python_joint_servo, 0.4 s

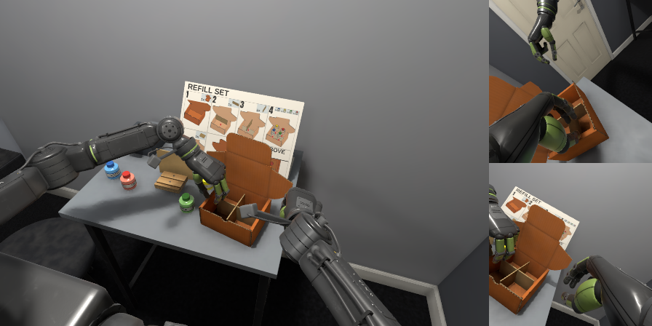R joints 24 107 -24 135 57 -37 70, 429 -329 975, 32 18 -93, 95 -8 31, 13, tips 15 33 125, 24 61 125, 6 61 126, -10 40 66, -21 39 60. L joints 79 7 -71 68 100 -70 -45, 494 -115 900, 1 -9 -100, 17 98 -9, 20, tips 15 -30 124, 24 -64 125, 7 -64 125, -10 -40 66, -21 -39 60. Torso joints 330. Base. Camera -14 -337 1506, 73 19 -65, 28 -96 3
right.servo_j([0.420, 1.859, -0.424, 2.349, 0.989, -0.640, 1.221])
right.gripper.move(0.013)
right.move_thumb(0.015, 0.033, 0.125)
right.move_index(0.024, 0.061, 0.125)
right.move_middle(0.006, 0.061, 0.126)
right.move_ring(-0.010, 0.040, 0.066)
right.move_little(-0.021, 0.039, 0.060)
left.servo_j([1.373, 0.116, -1.234, 1.182, 1.752, -1.217, -0.789])
left.gripper.move(0.020)
left.move_thumb(0.015, -0.030, 0.124)
left.move_index(0.024, -0.064, 0.125)
left.move_middle(0.007, -0.064, 0.125)
left.move_ring(-0.010, -0.040, 0.066)
left.move_little(-0.021, -0.039, 0.060)
torso.move(0.330)
base.move(0.000, 0.000, 0.000)

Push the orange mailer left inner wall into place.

right.servo_j([0.422, 1.862, -0.427, 2.348, 0.990, -0.637, 1.221])
right.move_middle(0.006, 0.062, 0.125)
right.move_little(-0.021, 0.039, 0.059)
left.servo_j([1.330, 0.149, -1.242, 1.172, 1.776, -1.231, -0.863])
left.gripper.move(0.025)
left.move_thumb(0.015, -0.027, 0.124)
left.move_index(0.024, -0.067, 0.125)
left.move_middle(0.007, -0.067, 0.125)
